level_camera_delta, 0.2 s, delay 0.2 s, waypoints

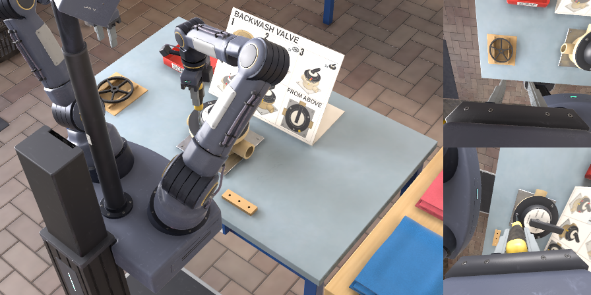R -132 1281 1398, 0 100 0, 32 0 95, 29. L -408 1232 1617, 0 100 0, 76 0 -65, 46. Base. Camera 1540, -4 73 68, 100 5 0

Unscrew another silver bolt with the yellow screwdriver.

R499499499500612499471 L500500500 B500500501
